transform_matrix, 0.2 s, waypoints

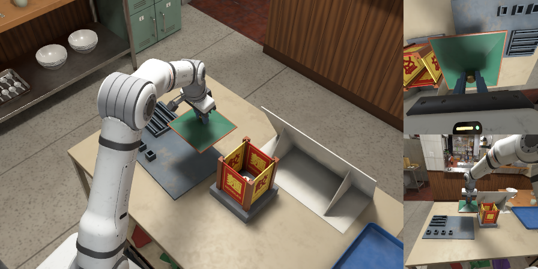R 643 140 253, 21 -4 -98, 19 98 0, 21. Base. Camera -85 -384 1207, 53 38 -76, 59 -81 1
matrix: -0.958 0.193 0.211 0.643 0.189 0.981 -0.037 0.140 -0.214 0.004 -0.977 0.253; gripper: 0.021
base: 0.000 0.000 0.000

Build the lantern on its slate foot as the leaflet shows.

matrix: -0.955 0.215 0.206 0.637 0.209 0.977 -0.048 0.093 -0.211 -0.003 -0.977 0.285; gripper: 0.000
base: -0.001 0.000 0.000
